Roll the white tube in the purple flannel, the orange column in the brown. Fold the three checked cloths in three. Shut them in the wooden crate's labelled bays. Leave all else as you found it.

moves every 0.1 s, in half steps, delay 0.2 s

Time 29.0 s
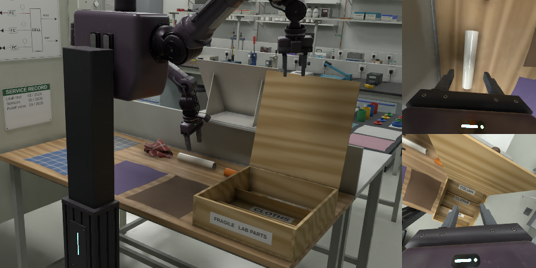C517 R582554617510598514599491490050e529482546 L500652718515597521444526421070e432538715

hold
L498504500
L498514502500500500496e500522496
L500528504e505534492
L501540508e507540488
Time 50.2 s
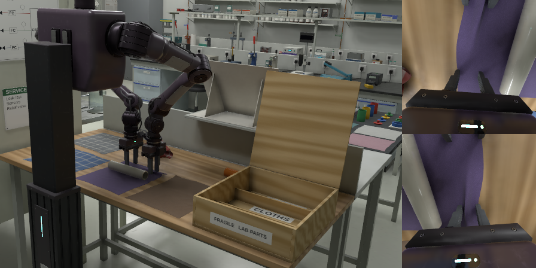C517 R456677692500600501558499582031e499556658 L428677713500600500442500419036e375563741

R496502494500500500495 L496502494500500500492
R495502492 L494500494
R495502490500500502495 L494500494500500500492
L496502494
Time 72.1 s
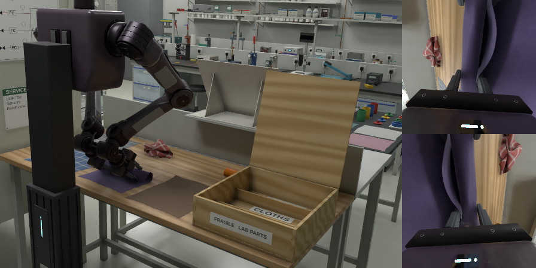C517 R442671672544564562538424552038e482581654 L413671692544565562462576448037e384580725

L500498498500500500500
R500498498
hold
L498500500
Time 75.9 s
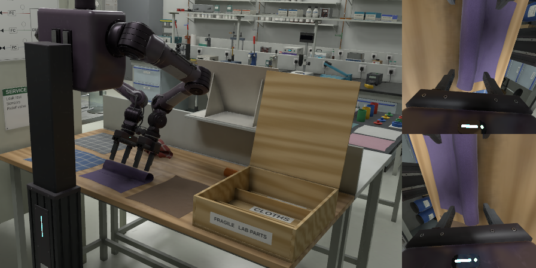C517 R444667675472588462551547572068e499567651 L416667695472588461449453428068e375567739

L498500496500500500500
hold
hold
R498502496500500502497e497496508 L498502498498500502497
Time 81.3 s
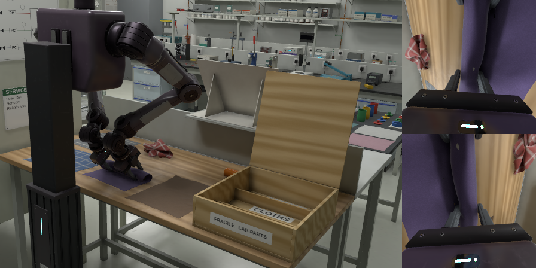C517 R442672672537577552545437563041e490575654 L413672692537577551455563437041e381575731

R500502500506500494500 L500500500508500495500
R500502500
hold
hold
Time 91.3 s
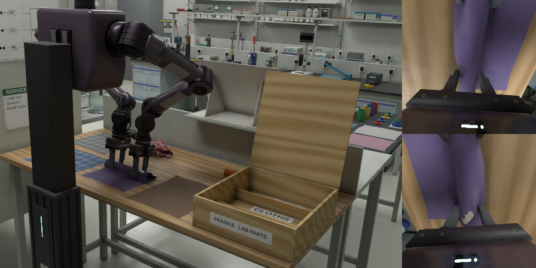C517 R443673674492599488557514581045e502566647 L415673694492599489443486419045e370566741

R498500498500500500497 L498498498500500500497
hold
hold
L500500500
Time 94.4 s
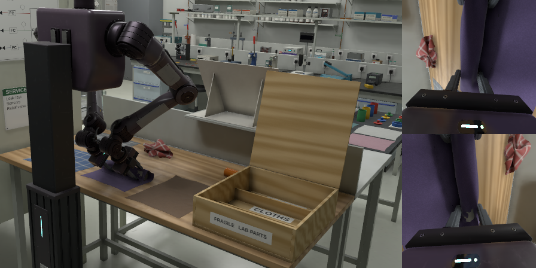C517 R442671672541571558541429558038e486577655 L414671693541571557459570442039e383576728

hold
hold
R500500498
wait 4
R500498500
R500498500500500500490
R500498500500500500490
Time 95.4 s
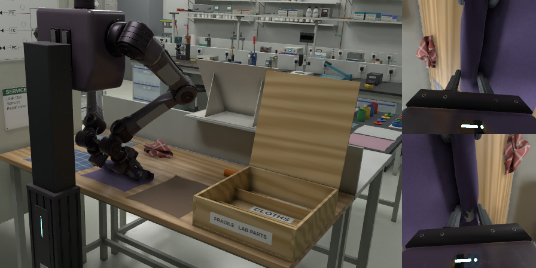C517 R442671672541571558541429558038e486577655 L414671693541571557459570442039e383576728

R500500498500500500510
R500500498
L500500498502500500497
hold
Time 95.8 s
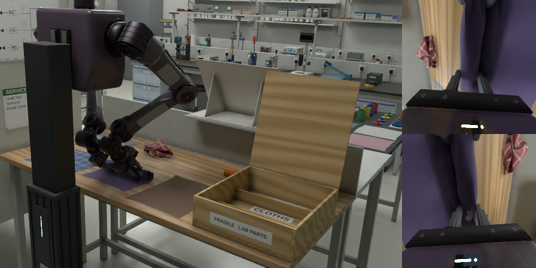C517 R442670672541570558541429557032e487577655 L414671692541571557459571442038e383576728

L500500498500500500500
L498500498
R496496496500500500509
R496494494498500500500
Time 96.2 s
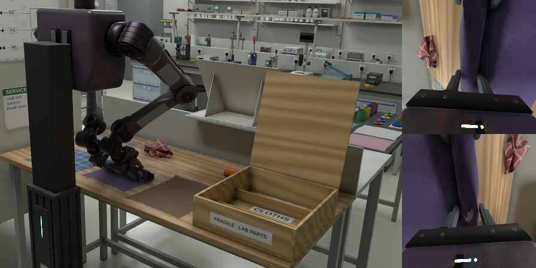C517 R442670672541571558541429558047e486577655 L414671692541571558459571443037e383577728

R495492492496500502510
R493486491496500504500
R493488491489500507505
R498492496481500515500
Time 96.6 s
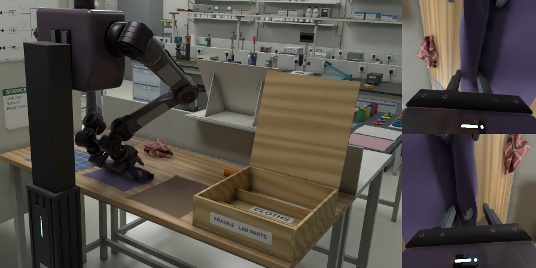C517 R441669671540572556542431559066e488577654 L414671692541570558459571443037e383577728

R500494500475500518506
R500494502472500520500
R500494502472500520503e540494449
R500494502472500520500
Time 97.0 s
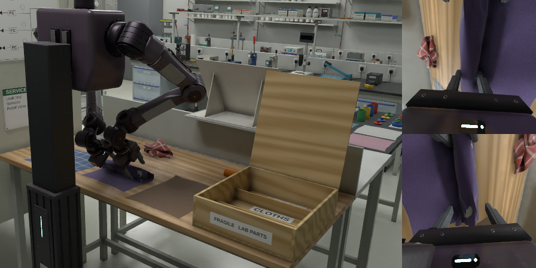C517 R441667671531584544549446569077e495574648 L414671692541570558459571443037e383577728

R502496502472500520500
R504498504472500520500
R504498506472500520500
R504498504470500520500
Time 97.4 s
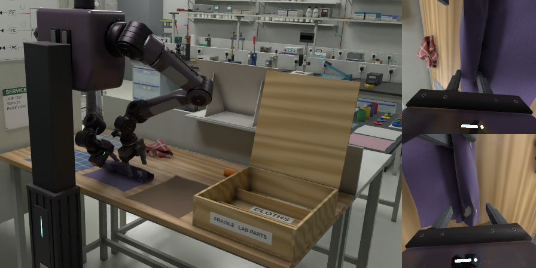C517 R442666671517595525555470578080e502574636 L414671692541570558459571443037e383577728

R504498504471500518500
R502498504473500518500
R502498504472500520500
R502500504472500520500
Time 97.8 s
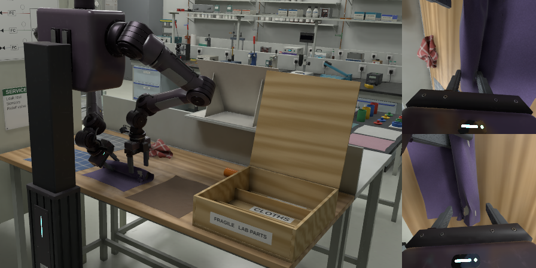C517 R443666673502600503558496582080e503574635 L414671692541571558459571443037e383577728

R502500504472500520497e494488532
R502502504470500520500e493482542
R502502506472500520500e489482545
R502500504472500520497e487482545
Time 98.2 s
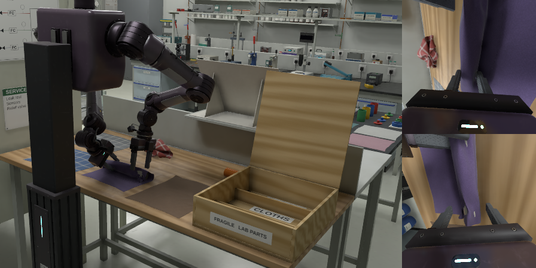C517 R443666674487597482556523580080e503572639 L414671692541570558459571443037e383577728

R504498504475500518500e482482547
R502500504477500516500e479484545
R502500502481500513500
R500498500489500507500e486490527
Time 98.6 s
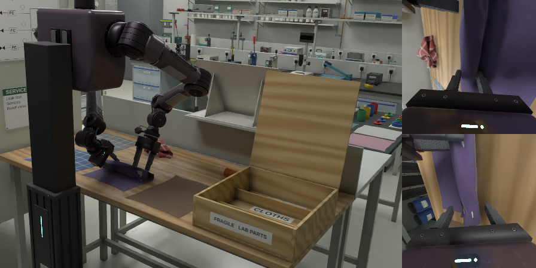C517 R444667675473589462551546572075e500568649 L414671692541571558459571443037e383577728

R500498500496500504500
R500498500498500502497
hold
hold
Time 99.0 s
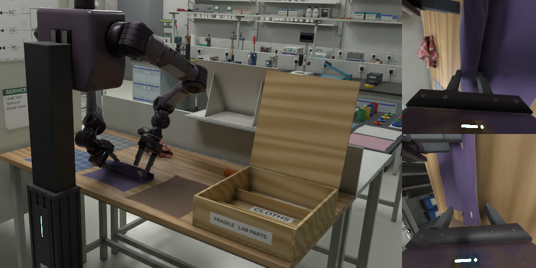C517 R445667676468584456548554569075e497566655 L414671692541571558459571443037e383577728

hold
hold
hold
R498502498502500498500
R498504496502500496497e502492504
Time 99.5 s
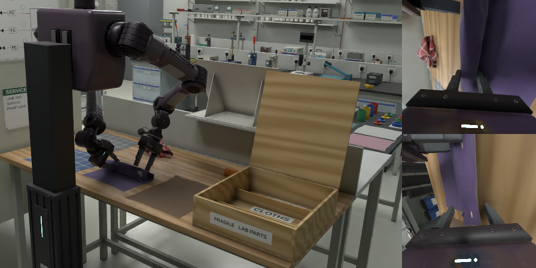C517 R444667676468584456548555569072e497566655 L414671692541570558459571443037e383577728

R496508494504500496500e504492502
R494512494508500495497
R495516492508500495500
R493516491506500494497
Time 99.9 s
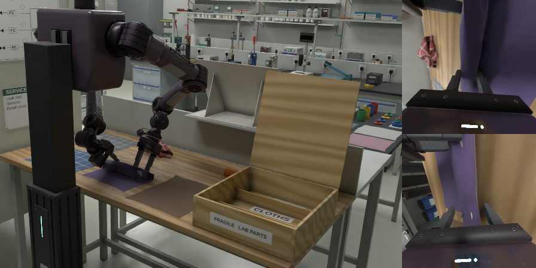C517 R444668675470586458549552570066e497565655 L414671692541570558459571443037e383577728

R493514491504500496500
R495514492502500500497
R496510494
R498504496500500500496
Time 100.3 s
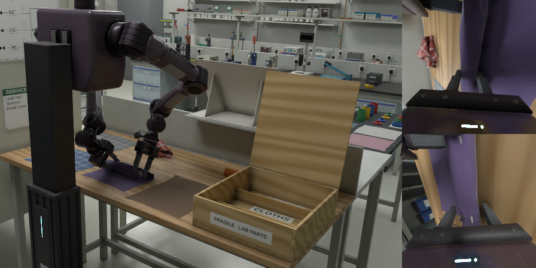C517 R443672673473588461551547572060e498567653 L414671692541570558459571443037e383577728

L500502500500500500497
R498502498500500500497
hold
R500500498500500500497
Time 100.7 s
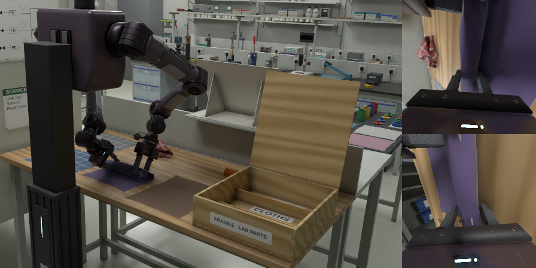C517 R443673673473588462551547572053e497567653 L414671692541570558459571443037e383577728

hold
R498498500500500500497
R498498500
R500498500500500500497
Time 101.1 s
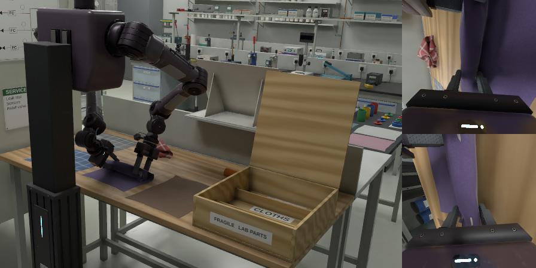C517 R443673673473588462551547572046e497567653 L414671692541570558459571443036e383577728

R500498498
R498500498500500500497
hold
R498498498500500500497
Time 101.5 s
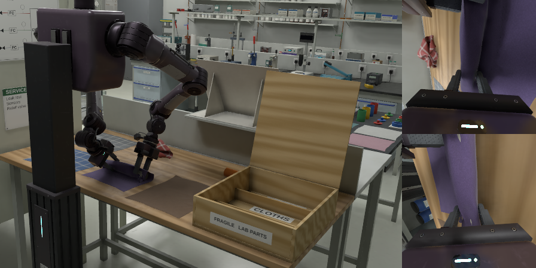C517 R443673673473588462551547572042e497567653 L414671692541570558459571443036e383577728

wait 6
L500500502
R500500500
hold
hold
L500500500500500500508
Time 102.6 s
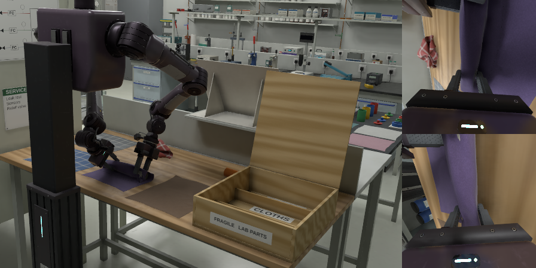C517 R443673673473588462551547572042e497568653 L414670692541571558459571443036e383577728

L500498500
hold
hold
L496498498500500500511
L496496496
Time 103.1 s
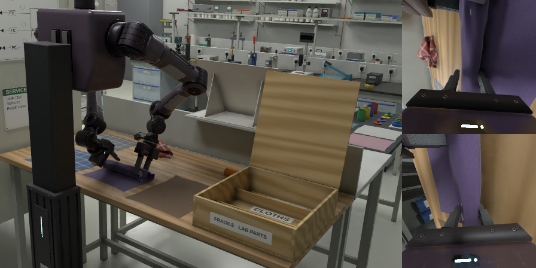C517 R443673673473588461551547572042e497568653 L414670693541571558459571443044e383577729

L493490491498500502511
L489484485496500504500
R498500498502500498500 L491486485494500504500
R498500498504500496500 L496490494494500504500
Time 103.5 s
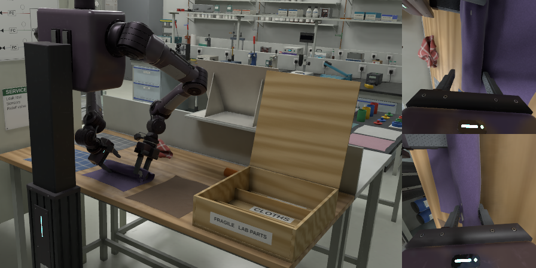C517 R443673673472588461551547572042e497567653 L413669691540572557458570442066e382577729

R498500498508500495500 L500494500491500507507
R498500498515500489500 L500496500485500511500
R498500498521500486500 L498498500479500514505
R498500496523500484500 L500498500477498516500
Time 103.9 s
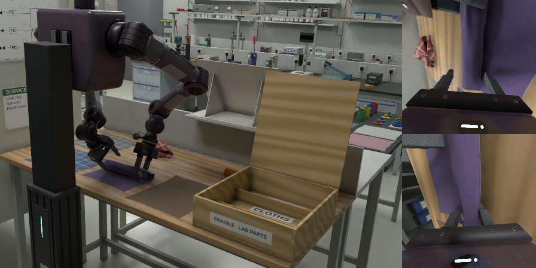C517 R443673673476591466552542574042e498567652 L412667690536577552455563437073e378576732

R498500496525500482500 L500496500475500518500e445492518
R496500496525500482500 L500496498473500518500
R496500496525500484500 L502496500475500518500
R498500496525500484500 L500498502475500518500
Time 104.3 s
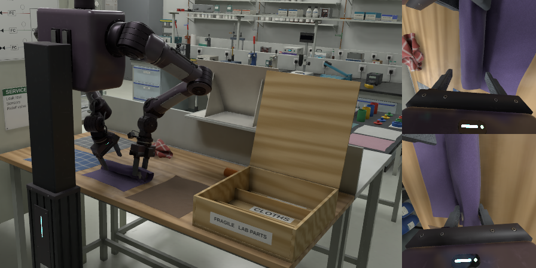C517 R442673672488598483556521580042e502566648 L412666691525590536448544427078e367574736

R498500496525500482497 L500498502475500518500
R496500496525500482500 L500498500475500518500
R496500496525500482500e494506504 L500498500475500518500e506494506
R498500496525500482500 L502498502475500518500
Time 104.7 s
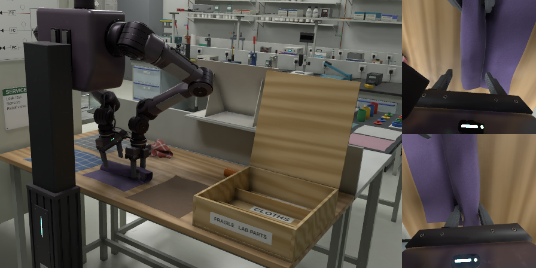C517 R442673672502600502558497582041e503567645 L413666691512598517443521421078e357576736

R498500498525500482500 L502498502475500518500
R496500498525500484500 L500500500475498518500
R496498496525500484500 L500500498475498518500
R496498496525500482500 L500500498473500518500e526492504
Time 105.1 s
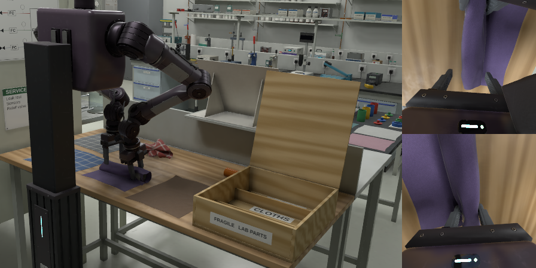C517 R441673671515597521556474579041e501569646 L413666692498600498442497419078e358574737

R498498496525500482500 L500500500473500518497e533484509
R498498496525500482500 L500500502475500518500e540482507
R498498498523500484500 L502500500475500518500e542482505
R496498496521500486500 L500500498477500516500e542482503
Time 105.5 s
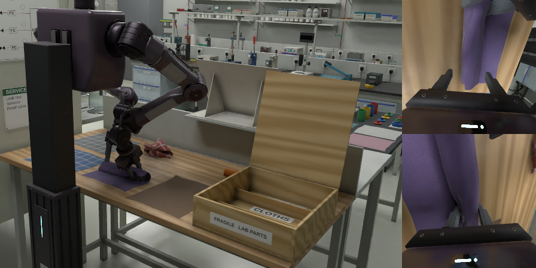C517 R441673671528588539551452572041e496572649 L413666692484596477444472422078e363572738

R498498496517500487500 L500500498483500513500
R498500498513500493500 L500500500489500507497e522488502
R498502498506500496500 L498500500496500504500
hold
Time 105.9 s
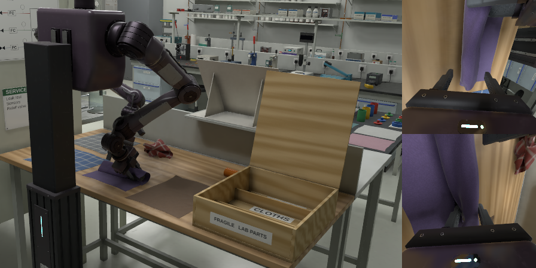C517 R441672670536578551545437564041e490576653 L413666692474589463449455427072e371569738

hold
hold
L498500498498500500500
L498504496498500500497
L496508494498500502500e510498499
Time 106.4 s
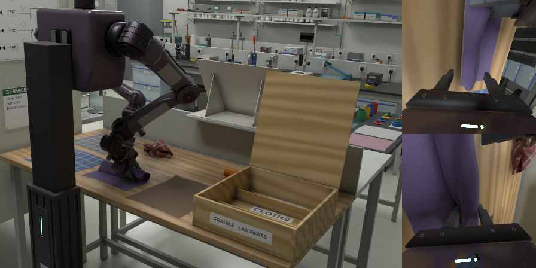C517 R441672670537577553544436563041e488576654 L413666692473588462449453428072e373568739

L495512492e516498497
L495514492498500502497e510502495
L493516489
L493516489498500500497
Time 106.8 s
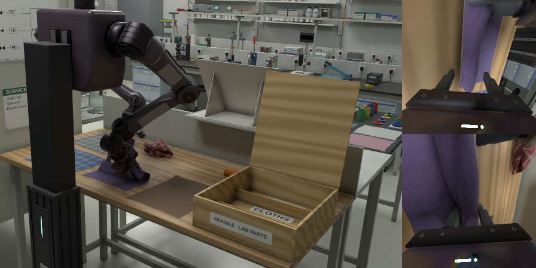C517 R441672670537577553544436563041e488576653 L413669691472587461449451429066e374568738

L493514491
L494510494500500500497
hold
L498502498500500500497
